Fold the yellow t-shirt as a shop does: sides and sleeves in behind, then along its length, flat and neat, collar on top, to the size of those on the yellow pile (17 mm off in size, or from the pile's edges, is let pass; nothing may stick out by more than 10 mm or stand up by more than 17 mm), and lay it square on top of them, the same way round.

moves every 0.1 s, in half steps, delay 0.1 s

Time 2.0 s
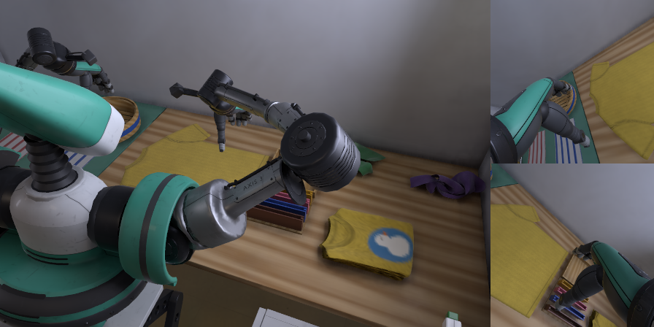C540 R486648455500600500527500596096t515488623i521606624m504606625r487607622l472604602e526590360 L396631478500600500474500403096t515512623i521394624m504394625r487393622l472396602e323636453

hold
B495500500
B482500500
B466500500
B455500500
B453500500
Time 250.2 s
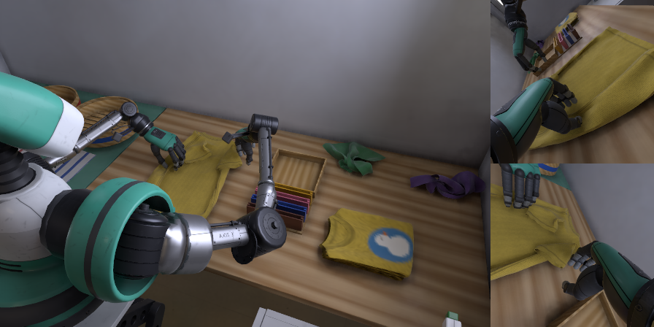C540 R496694487499600504461496592034t515522624i521571626m504571625r488572622l473574609e503662382 L432705491512599496407513534025t515474625i521434626m504433625r487432622l472430609e350667443

L495502502t500495500i500506500m500505500r500505500l500505500
L494502503m500505500r500505500l500505500
L494500503t500497500i500505500m500505500r500505500l500505500
L493500501t500496500i500506500m500505500r500505500l500505500
L495500502t500496500i500506500m500505500r500506500l500505500
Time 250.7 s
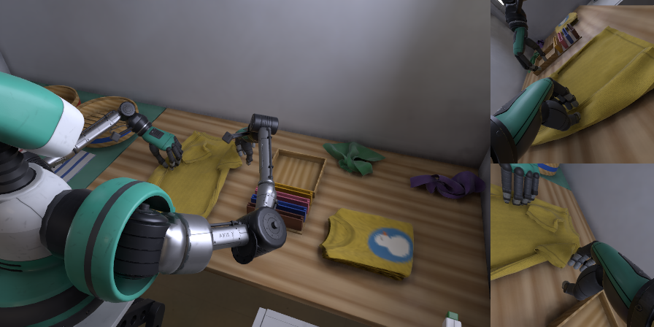C540 R496694487499600504461496592034t515522624i521571626m504571625r488572622l473574609e503662382 L430706492512599495407513534010t515466624i521442626m504440625r487439622l472437609e350667443

L494500503t500496500i500506500m500505500r500506500l500505500
L494500503t500496500i500506499m500505500r500506500l500505500
L495500502t500496500i499506498m500505500r500506500l500505500
Lt500495500m500506500r500506500l500505500
Lt500493499i499503499m500506499r500505499l501505500
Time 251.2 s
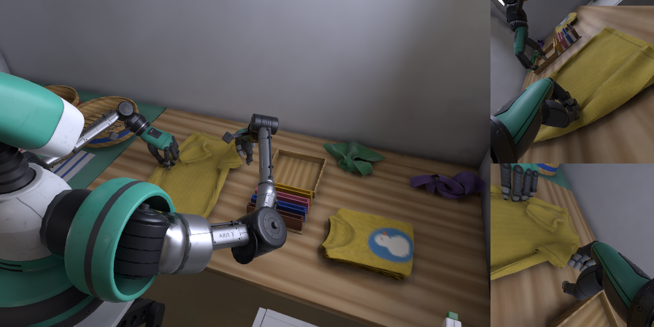C540 R496694487499600504461496592034t515522624i521571626m504571625r488572622l473574609e503662382 L429706492512599495407513534000t515462625i522448626m504447626r487448622l472445609e349667443

Lt501490497i499507498m500503498l501504500
Lt503477490i498515494m500507495
Lt505465482i498522490m501510494
Lt506462480i498523489m501510494
hold
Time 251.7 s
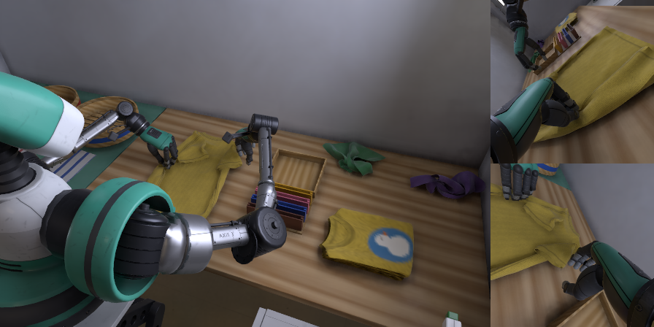C540 R496694487499600503461496592034t515522624i521571626m504571625r488572622l473574609e503662382 L429706492512599495407513534000t514461625i520449626m504450625r487453621l473451609e348667443

hold
Li497522489
Lm502508496
L500498500
L500490500
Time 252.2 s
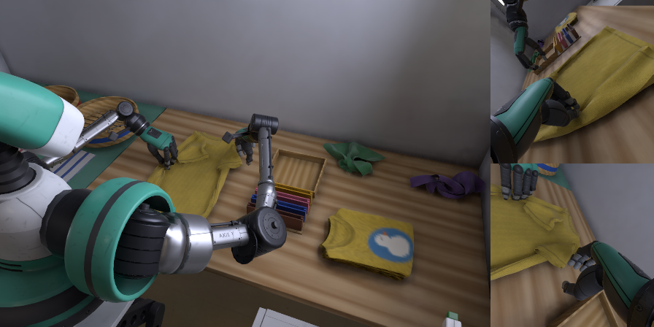C540 R496694487499600503461496592034t515522624i521571626m504571625r488572622l473574609e503662382 L429706492512599495407513534000t514459624i521448626m504451624r487453621l473451609e348667443

L500484500
L501480498
L502480497
L506480497
L511482497
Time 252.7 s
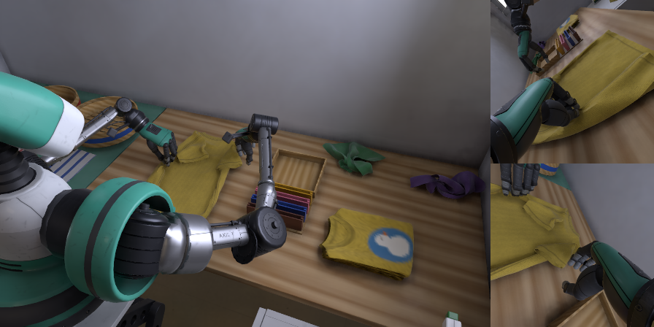C540 R496694487499600503461496592034t515522624i521571626m504571625r488572622l473574609e503662382 L429701492512599495407513534000t514459624i521448626m504451625r487453621l473451609e348666443

L517484494
L521486491
L520492493
L516502495
L512512495
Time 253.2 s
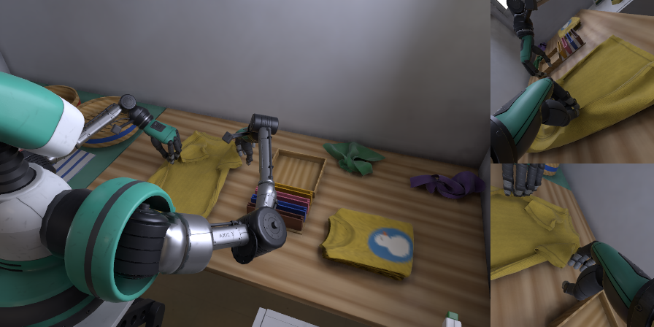C540 R496694487499600503461496592034t515522624i521571626m504571625r488572622l473574609e503662382 L434699491512599495407513534000t514459624i521448626m504451625r487453621l473451609e351665444

L509516496
L506518497
L505516498
hold
hold
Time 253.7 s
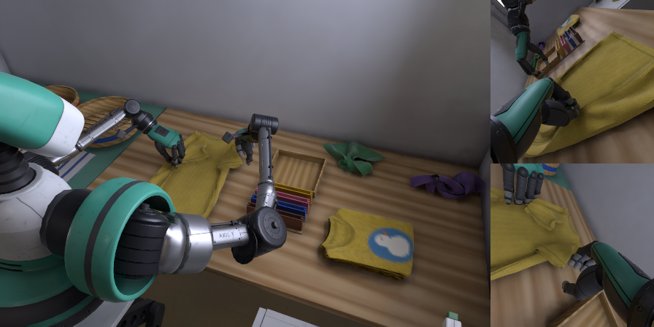C540 R496694487499600503461496592034t515522624i521571626m504571625r488572622l473574609e503662382 L436703490512599495407513534000t514459624i521448626m504451625r487453621l473451609e353666443

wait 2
L503498499
L507496499
L509496500
L509498500
L510502499
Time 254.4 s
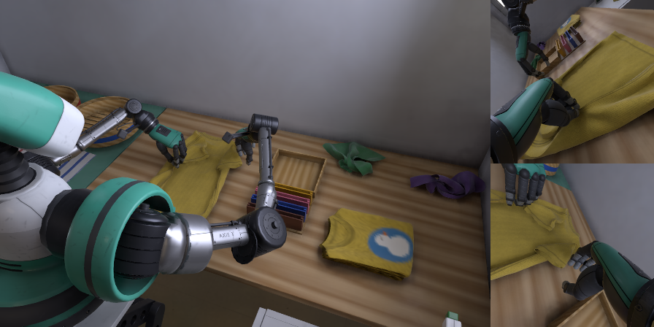C540 R496694487499600503461496592034t515522624i521571626m504571625r488572622l473574609e503662382 L437702490512599495407513534000t514459624i521448626m504451625r487453621l473451609e354666444

L510504499
L507506499
L504506500
hold
hold
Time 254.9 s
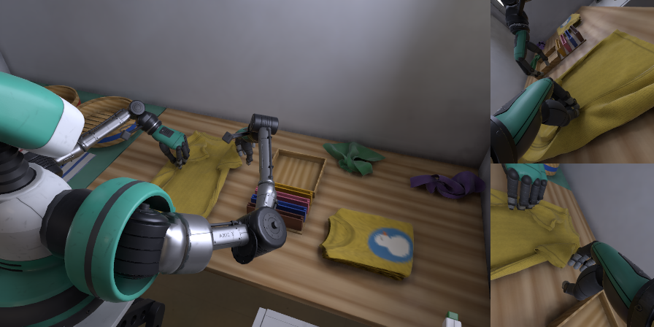C540 R496694487499600503461496592034t515522624i521571626m504571625r488572622l473574609e503662382 L439704490512599495407513534000t514459624i521448626m504451625r487453621l473451609e356666443

hold
L500500500t505469484i498520491m500506496r500498501l499498501
L501502498t502487494i499503498m500495499r499489502l499492501
L504502497t501510500i500488500m500482502r499478502l499480501
L506500497t501519500i500483499m501479501r500479500l500479500
L506498497t501523501i500482499m501483501r501486499l501486499
L509498496t500513500i500490499m500492499l501494499
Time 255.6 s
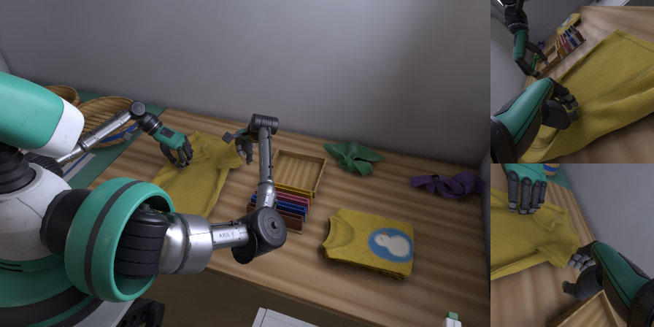C540 R496694487499600503461496592034t515522624i521571626m504571625r488572622l473574609e503662382 L440704490512599495407513534014t515466624i521438626m504436626r486434623l471433610e356666443

L509500496t500504500i500497500m500498500l501497499
L509500496t500499500
L509498496l500499500
L510498494
L513500493
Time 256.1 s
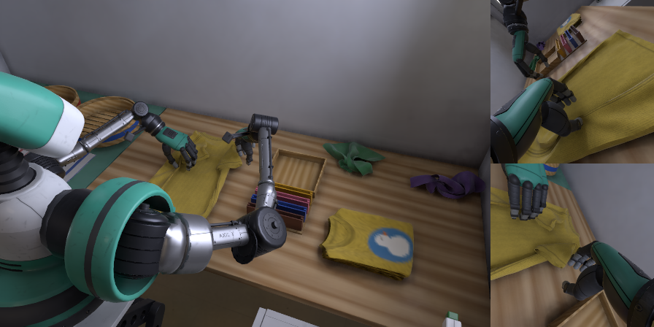C540 R496694487499600503461496592034t515522624i521571626m504571625r488572622l473574609e503662382 L443704489512599495407513534034t515478624i521428625m504428625r487428622l473426609e358666443

L518500492
L521498491
L521496491
L517490494
L512482495
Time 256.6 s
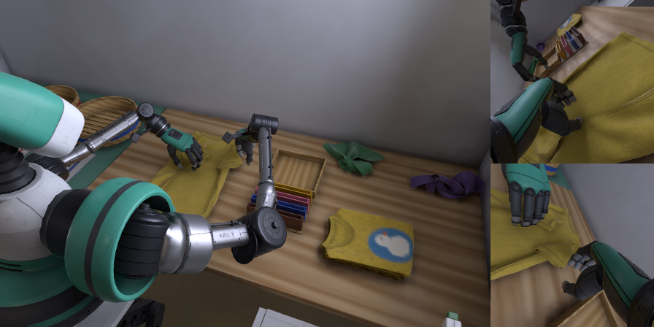C540 R496694487499600503461496592034t515522624i521571626m504571625r488572622l473574609e503662382 L447704487512599495407513534034t515478624i521429625m504428625r487428622l472426609e361666443

L505468496
L497458496
L487454495500496500500
L478454490500490500500
L466454488498488499500
